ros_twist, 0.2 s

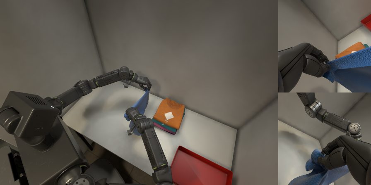R 441 7 276, 6 37 -93, 15 92 37, 1, tips 18 35 103, 18 50 106, 3 47 105, -11 43 102, -23 44 92. L 667 96 274, 26 -28 -93, -63 68 -38, 0, tips 15 -37 102, 19 -50 106, 3 -47 105, -10 -43 102, -23 -45 92. Base. Camera 206 -384 1069, 39 49 -78, 77 -64 -1

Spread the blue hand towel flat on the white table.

right_twist: {linear: {x: 0.007, y: 0.011, z: -0.065}, angular: {x: -0.15, y: 0.03, z: -0.09}}
right_gripper: {position: 0.000}
right_thumb: {thumb_x: 0.000, thumb_y: 0.000, thumb_z: 0.000}
right_index: {index_x: 0.000, index_y: 0.000, index_z: 0.000}
right_middle: {middle_x: 0.000, middle_y: 0.000, middle_z: 0.000}
right_ring: {ring_x: 0.000, ring_y: 0.000, ring_z: 0.000}
right_little: {little_x: 0.000, little_y: 0.000, little_z: 0.000}
left_twist: {linear: {x: 0.002, y: 0.008, z: -0.065}, angular: {x: 0.11, y: 0.09, z: 0.02}}
left_gripper: {position: 0.001}
left_thumb: {thumb_x: 0.000, thumb_y: 0.000, thumb_z: 0.000}
left_index: {index_x: 0.000, index_y: 0.000, index_z: 0.000}
left_middle: {middle_x: 0.000, middle_y: 0.000, middle_z: 0.000}
left_ring: {ring_x: 0.000, ring_y: 0.000, ring_z: 0.000}
left_little: {little_x: 0.000, little_y: 0.000, little_z: 0.000}
cmd_vel: {linear: {x: 0.000, y: 0.000}, angular: {z: 0.00}}
